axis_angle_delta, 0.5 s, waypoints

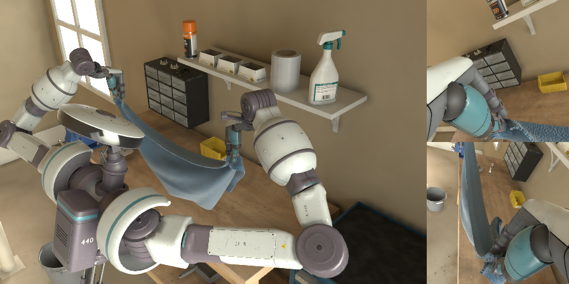R 430 -162 510, -17 -1 -99, 49 87 -10, 0, tips 20 46 153, 29 67 155, 6 65 154. L 424 536 518, 19 0 -98, -90 -41 -17, 0, tips 19 -46 154, 30 -63 155, 3 -61 154. Camera -391 -1009 1255, 57 65 -50, 74 -67 -3

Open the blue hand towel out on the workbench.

right position: -4.5 1.3 -1.7; rotation: 0.55 0.77 0.32 0.2; thumb: 0.6 3.6 -1.6; index: 0.0 -2.4 -1.2; middle: 0.1 -1.2 -0.6
left position: -4.5 3.5 -2.1; rotation: -0.16 0.11 0.98 5.7; thumb: 0.7 -3.8 -1.6; index: -0.2 2.5 -1.1; middle: 0.3 1.1 -0.6
